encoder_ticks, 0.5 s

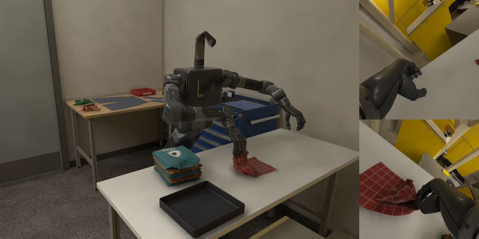R joints 73 35 -93 115 34 -82 88, 451 -90 906, 0 0 -100, 100 -5 0, 0, tips 16 46 121, 20 60 125, 4 56 124, -13 53 122, -28 55 109. L joints 58 68 -62 114 42 -60 53, 509 315 987, 17 1 -98, -98 -1 -17, 39, tips 14 -20 125, 21 -74 125, 4 -74 125, -12 -74 121, -28 -77 109. Torso joints 342. Base. Camera 1322 -1121 1482, -77 57 -29, 59 81 2
2874,2448,995,3356,2431,1117,3053,0,16,46,121,20,60,125,4,56,124,-13,53,122,-28,55,109,2703,2817,1344,3345,2526,1365,2647,39,14,-20,125,21,-74,125,4,-74,125,-12,-74,121,-28,-77,109,342,0,0,2048

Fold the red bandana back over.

2860,2571,972,3367,2429,1301,2893,0,17,59,115,20,46,120,4,52,122,-13,53,122,-28,55,109,2703,2817,1344,3345,2526,1365,2647,40,15,-19,125,21,-74,125,4,-73,125,-12,-74,121,-28,-77,109,342,0,0,2048
